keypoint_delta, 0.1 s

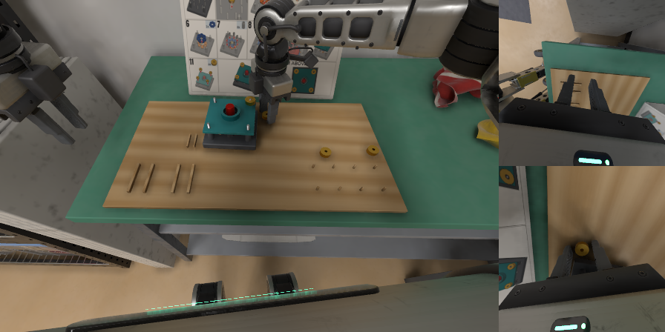R 46 366 413, 0 100 0, 39 0 -92, 37. L -313 264 255, 0 100 0, 14 0 99, 28. Base. Head -6 56. Camera 391, 0 83 56, 100 0 0

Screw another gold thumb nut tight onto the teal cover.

R499500500514500466486500534 L500500500499500495501500504 B500500500
